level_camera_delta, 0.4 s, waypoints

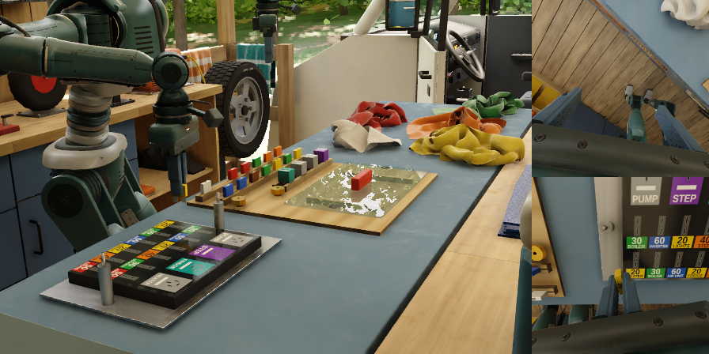R -168 343 1110, 0 100 0, -28 0 -96, 8. L 4 201 1916, 0 100 0, -3 0 -100, 110. Base. Camera 435, -1 29 96, 100 3 0

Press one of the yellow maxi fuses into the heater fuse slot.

R492523470499525500492 B500500500
